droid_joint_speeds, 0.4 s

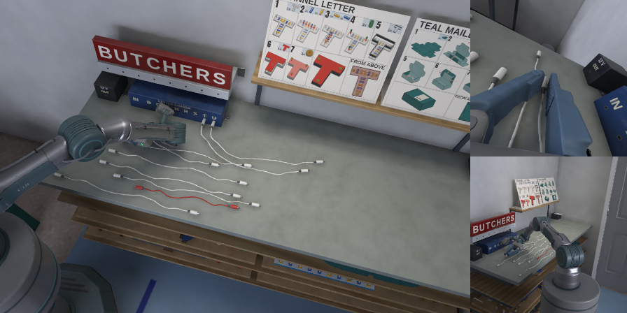R joints 43 75 56 54 99 30, 600 -257 43, 18 92 -35, 98 -13 17, 9. Torso joints 167. Base. Camera -294 -729 1255, 57 1 -82, 12 -99 7

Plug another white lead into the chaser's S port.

[0.00, -0.03, 0.02, 0.00, 0.01, 0.01, 1.00, 0.000, 0.000, 0.000, 0.000]
